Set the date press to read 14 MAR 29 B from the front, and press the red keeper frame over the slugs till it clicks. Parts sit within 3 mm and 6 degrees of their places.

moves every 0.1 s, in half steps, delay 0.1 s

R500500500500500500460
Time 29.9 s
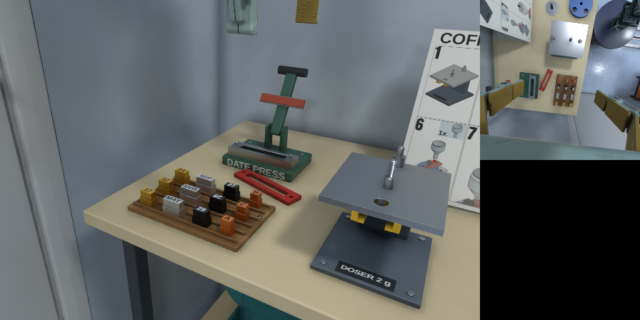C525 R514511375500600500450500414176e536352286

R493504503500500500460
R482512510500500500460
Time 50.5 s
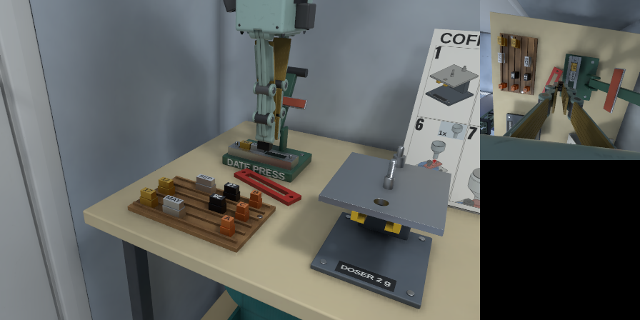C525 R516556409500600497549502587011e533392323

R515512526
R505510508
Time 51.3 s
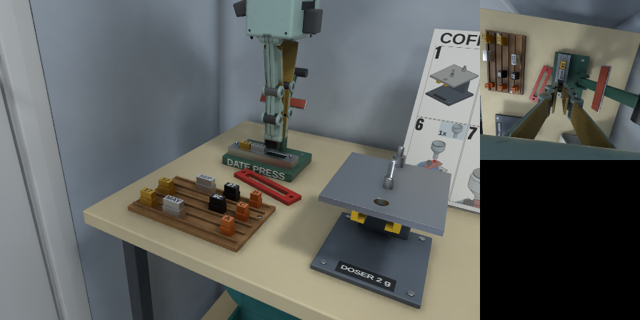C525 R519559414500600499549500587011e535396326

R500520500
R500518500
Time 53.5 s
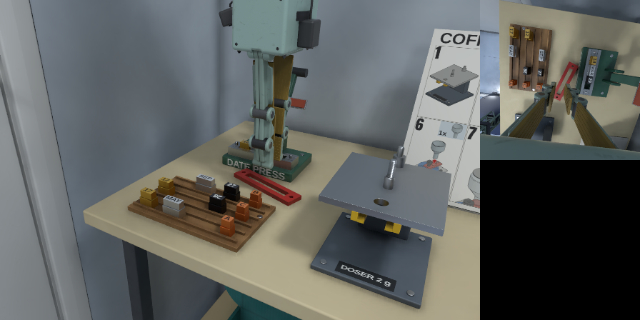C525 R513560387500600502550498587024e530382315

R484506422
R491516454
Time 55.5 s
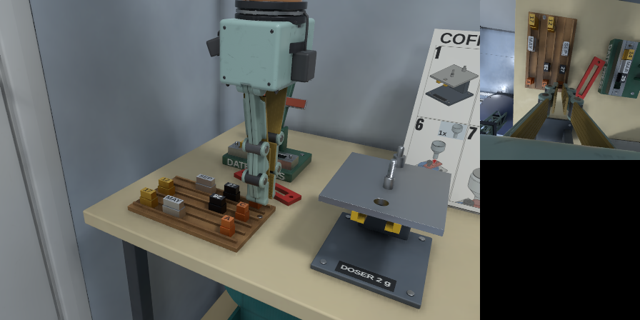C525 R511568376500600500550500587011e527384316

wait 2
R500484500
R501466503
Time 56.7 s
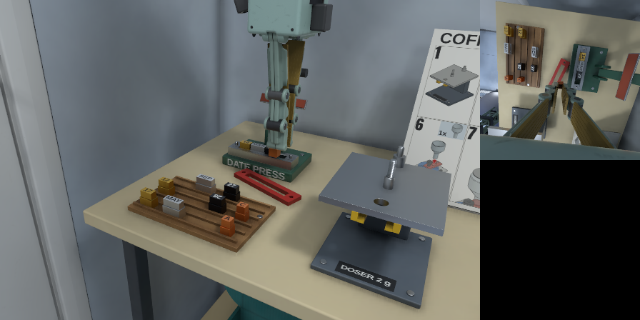C525 R521556403500600498550502587011e536389322

R521510553
R511512528
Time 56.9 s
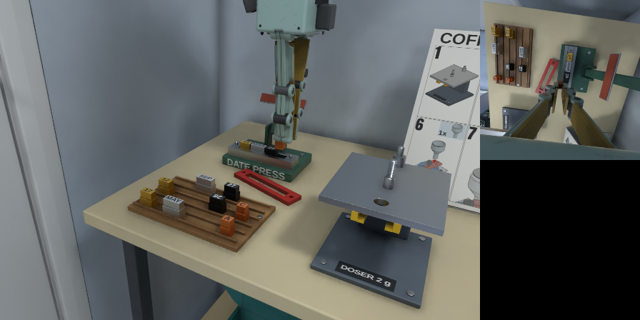C525 R524556409500600498550502587011e538393325

R504510512
hold
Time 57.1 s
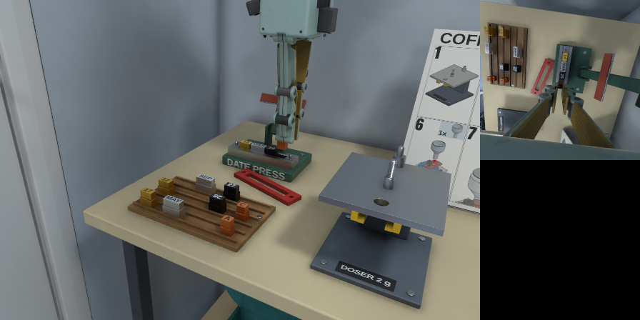C525 R524557411500600499550501587011e538394325

hold
hold
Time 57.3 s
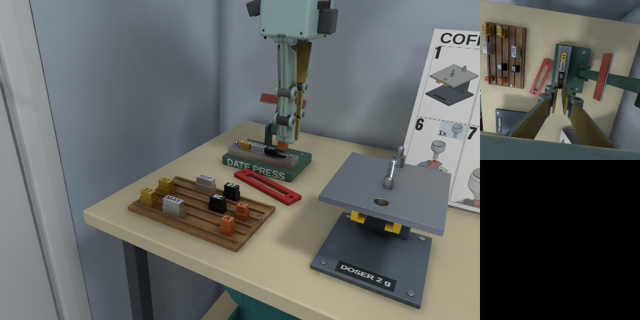C525 R525557411500600500550500587011e538393325

R500510500
R499520502
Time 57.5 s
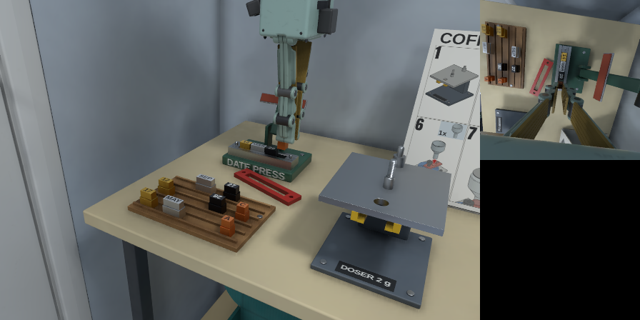C525 R525558411500600500550500587011e538393325

R499524502
R498520499
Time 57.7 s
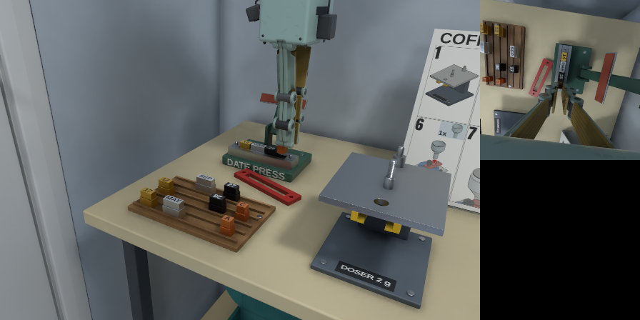C525 R524560411500600499550500587011e538395326

R498518499
R500520500
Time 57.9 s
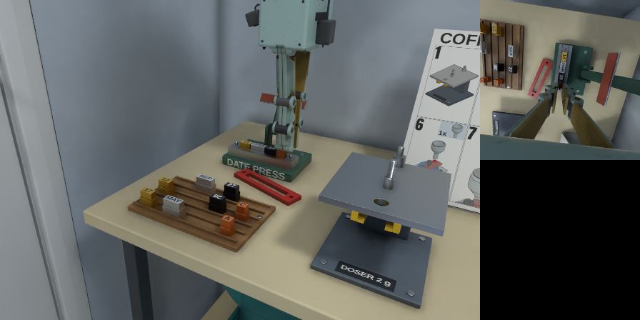C525 R524563411500600500550500587011e538397327

R500518500
R500514500
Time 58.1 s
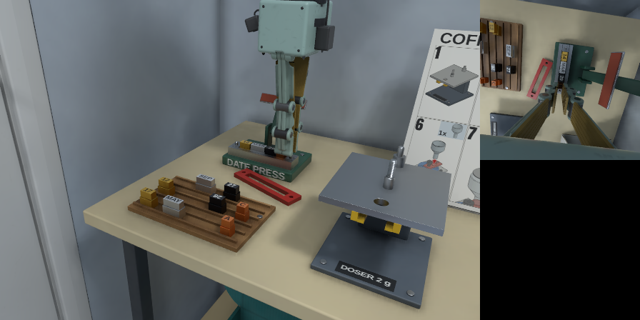C525 R524564411500600499550500587011e538397327

R500506500
hold
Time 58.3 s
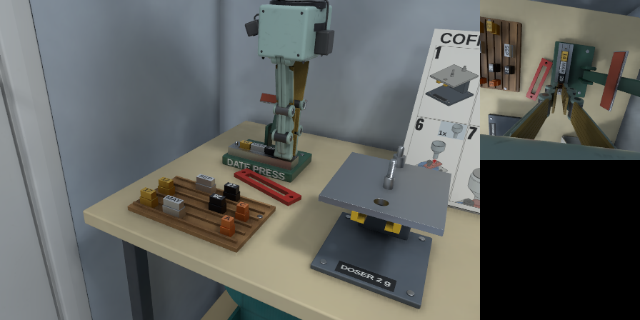C525 R524565411500600500550500587011e538398328

hold
R500500500500500500513
hold
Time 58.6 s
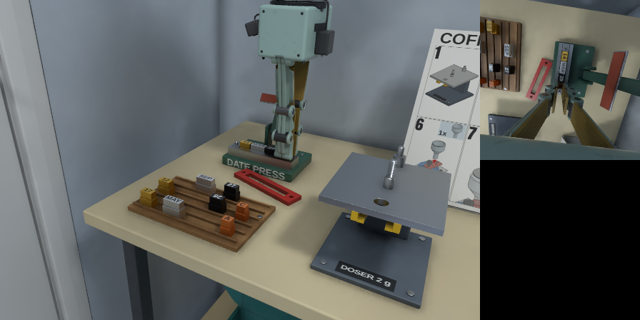C525 R524565411500600500550500587011e538398328

hold
hold
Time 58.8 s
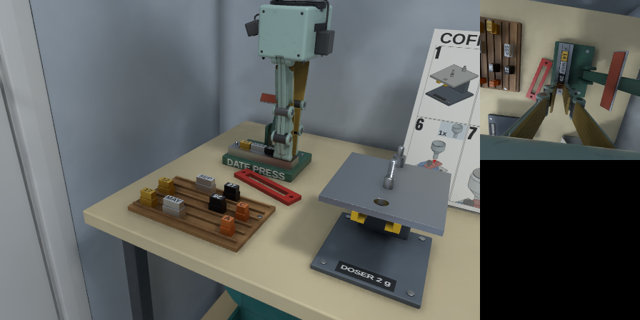C525 R524566411500600500550500587024e538398328

hold
hold
R500484500500500500517
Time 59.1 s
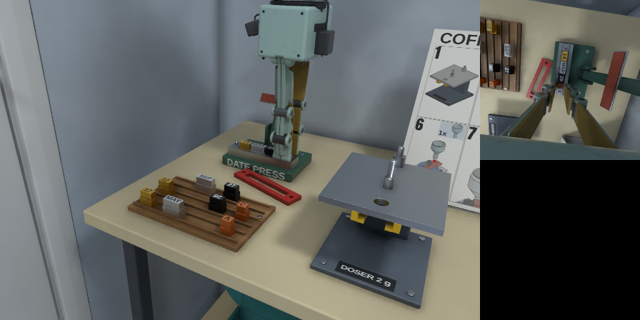C525 R524565411500600500550500587024e538398328

R497468493500502500500
R488466469500516500500
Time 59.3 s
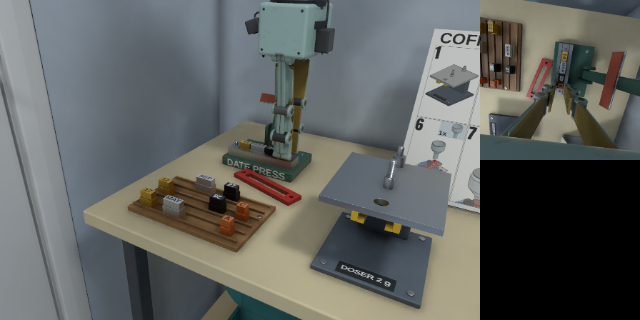C525 R524562411500600500550500587027e538396326

R478480444498530499500
R471492428498536499500
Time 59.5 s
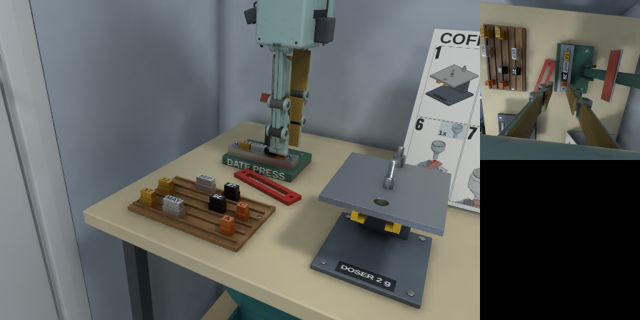C525 R522560405500600500559500581041e536391323

R472500427498538499500
R481520446500528500500
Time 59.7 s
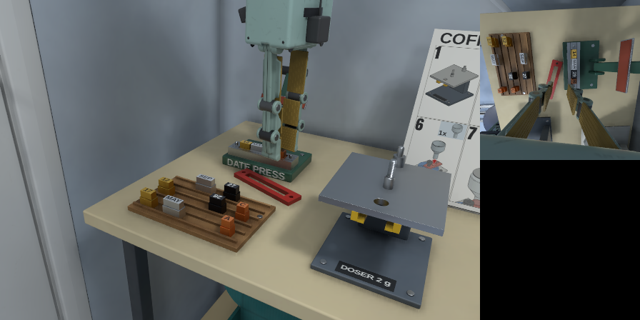C525 R520560399500600500567500574041e535389321

R489538472497514501500
R498544492
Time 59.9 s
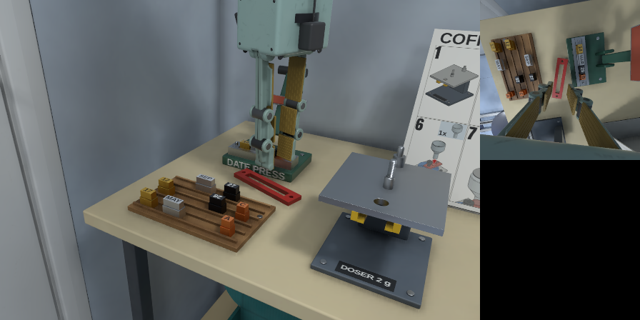C525 R518562394500600501574499567041e533386319

R500536500
R502520501
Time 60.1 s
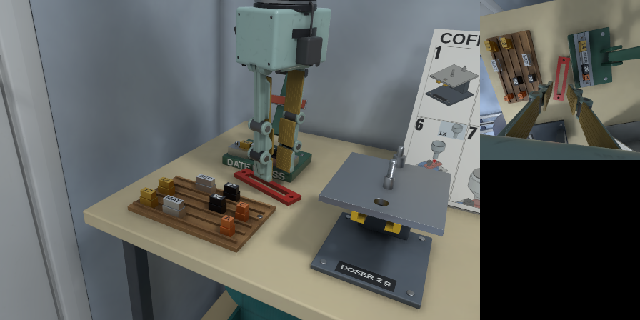C525 R518567393500600500574500567041e532389321

hold
hold
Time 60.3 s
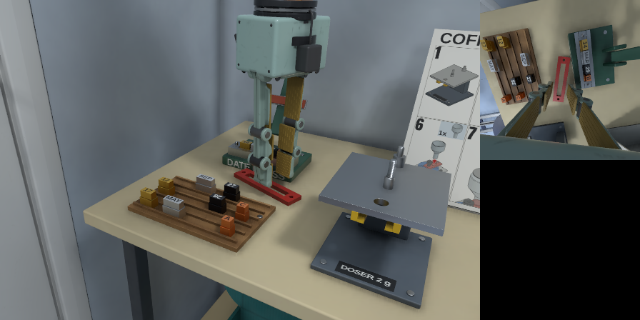C525 R518568394500600499574500567041e532391322

hold
R501512498
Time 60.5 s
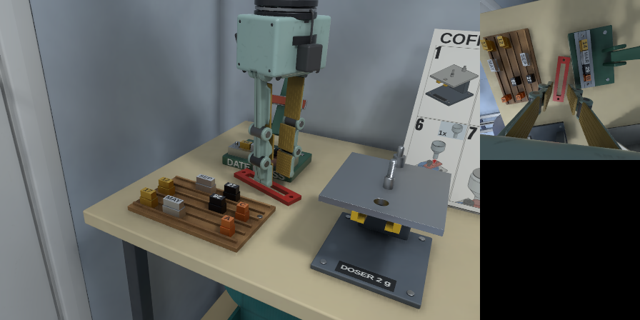C525 R518568394500600499574500567041e532391322

R501522498
R501528498
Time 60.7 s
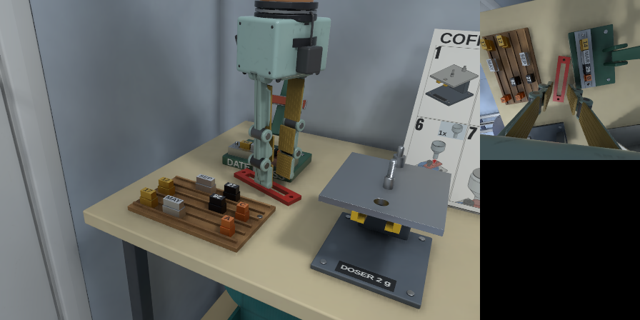C525 R518571393500600499574500567041e532393323

R501524498
R500516500
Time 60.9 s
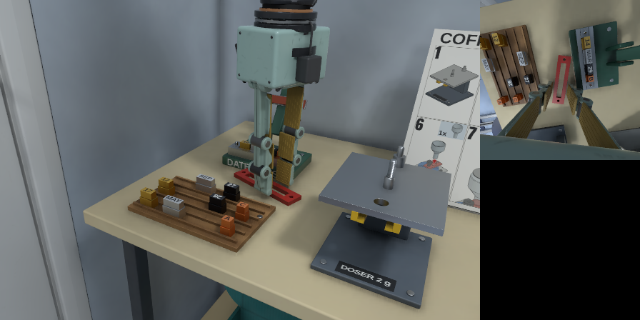C525 R518573393500600499574500567041e532394324

R500508500
hold
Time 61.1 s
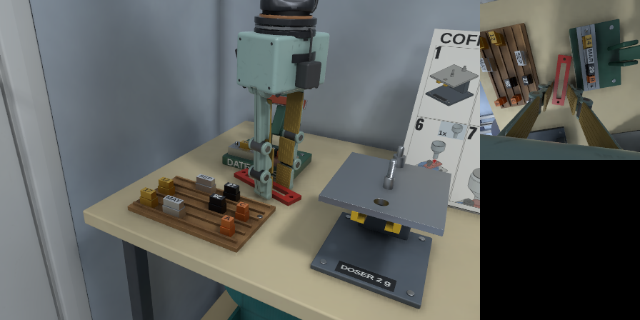C525 R518574393500600499574500567041e532395325

R500500500500500500460
hold
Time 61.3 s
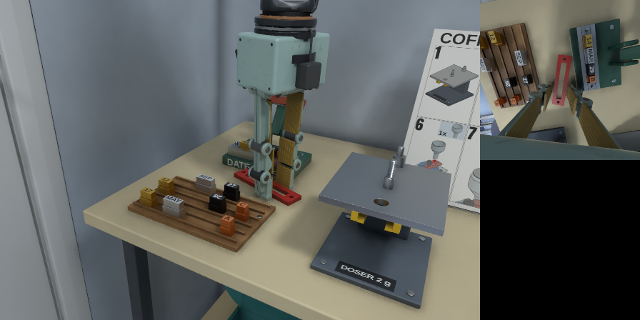C525 R518574393500600499574500567041e532395325

hold
hold
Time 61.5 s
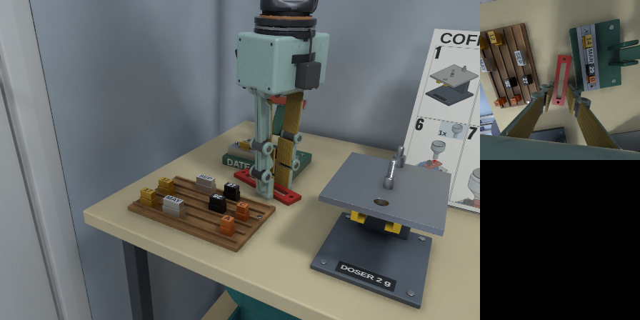C525 R518574393500600499574500567033e532395325

hold
hold
R500482500
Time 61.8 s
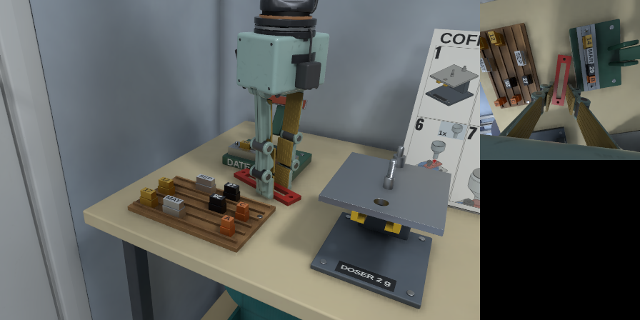C525 R518574393500600499574500567033e532395325

R500462500
R501436503
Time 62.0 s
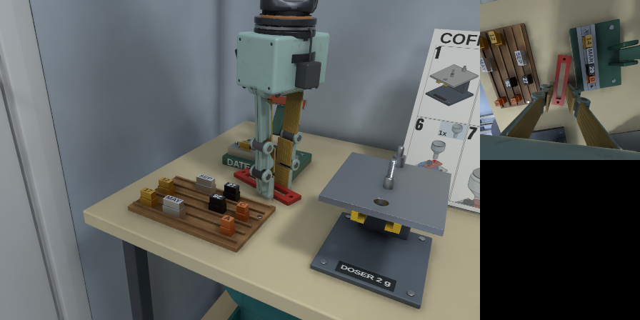C525 R518574393500600499574500567033e532394324

R500428512500496500500
R501446540498482499500
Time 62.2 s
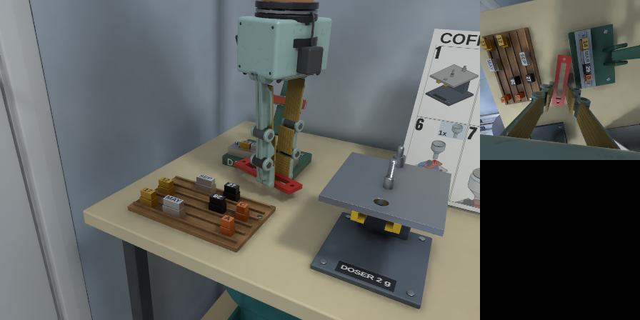C525 R518565394500600500574500567033e533387320

R502474569498470499500
R500498587497464501500
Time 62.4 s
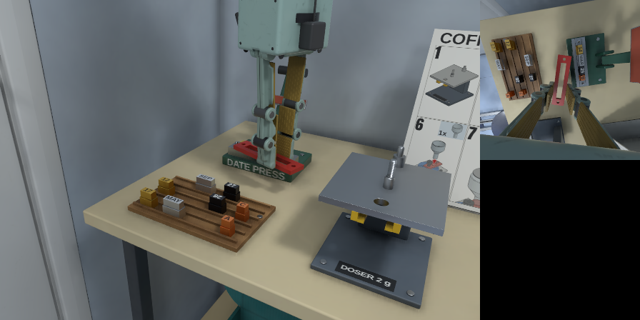C525 R518560397500600501570499571033e533387320

R500502584502464501500
R500508561504474500500
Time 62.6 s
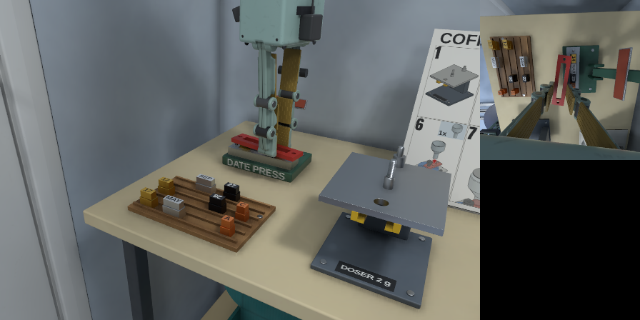C525 R518559408500600498558502582033e534396326

R501514533504486500500
R500510512
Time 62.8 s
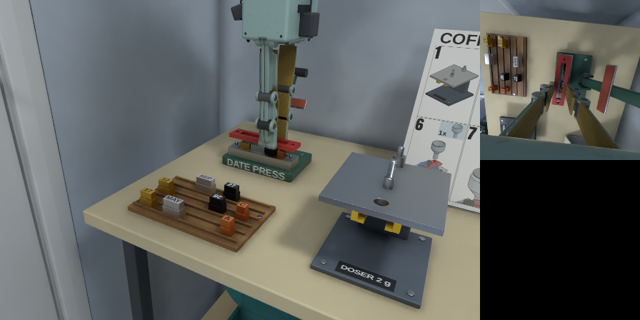C525 R518560414500600498551502586033e534399328

hold
hold
